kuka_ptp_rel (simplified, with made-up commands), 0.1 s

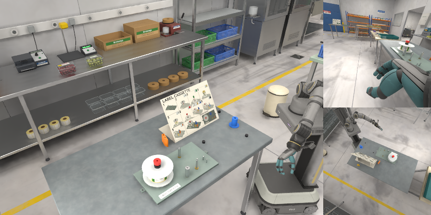R joints -72 54 -23 64 -1 16 78, 426 579 141, -3 61 -79, 100 4 0, 32, tips 12 17 104, 18 61 105, 3 62 106. Torso joints 581. Base. Camera 1014 1354 1062, 0 -83 -55, -100 2 -4

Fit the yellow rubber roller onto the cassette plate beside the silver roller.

PTP_REL {A1 -0.01, A2 0.04, A3 -0.01, A4 -0.06, A5 0.00, A6 0.03, A7 0.02}
SET_base({forward 6.1, left -29.8, turn_left 3.27})
